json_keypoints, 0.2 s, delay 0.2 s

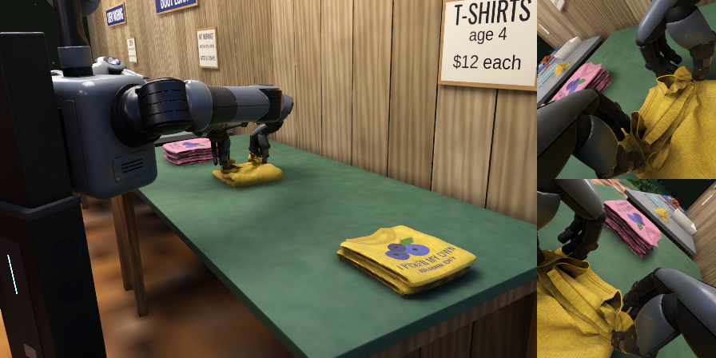R 711 -8 50, -2 0 -100, 35 94 -1, 27, tips 17 25 124, 25 68 125, 6 69 124, -15 69 121. L 594 60 53, 1 1 -100, -77 -64 -1, 26, tips 17 -26 124, 25 -68 125, 6 -68 125, -15 -69 121. Base. Camera -562 -904 441, 79 54 -29, 55 -83 -4
{"right": {"points": [713.3, -7.9, 169.8, 703.2, -30.1, 50.0, 719.8, 14.0, 49.7], "thumb": [16.6, 24.9, 123.6], "index": [25.5, 68.4, 124.8], "middle": [5.6, 68.8, 124.3], "ring": [-14.5, 68.9, 120.7]}, "left": {"points": [592.4, 58.8, 172.6, 576.2, 44.8, 52.3, 611.7, 74.4, 52.9], "thumb": [16.9, -25.6, 123.8], "index": [25.5, -68.3, 124.8], "middle": [5.6, -68.2, 124.7], "ring": [-14.5, -68.5, 120.8]}, "base": [0.0, 0.0, 0.000]}

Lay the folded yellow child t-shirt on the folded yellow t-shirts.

{"right": {"points": [713.6, -5.1, 169.4, 701.9, -31.6, 49.6, 721.6, 21.0, 49.2], "thumb": [16.6, 20.7, 123.6], "index": [26.4, 73.4, 124.8], "middle": [5.6, 73.0, 124.3], "ring": [-15.4, 73.7, 120.7]}, "left": {"points": [594.6, 60.5, 172.5, 574.8, 43.4, 52.1, 617.7, 79.2, 53.0], "thumb": [16.9, -20.7, 123.8], "index": [26.3, -73.1, 124.8], "middle": [5.6, -73.1, 124.7], "ring": [-15.4, -73.4, 120.8]}}
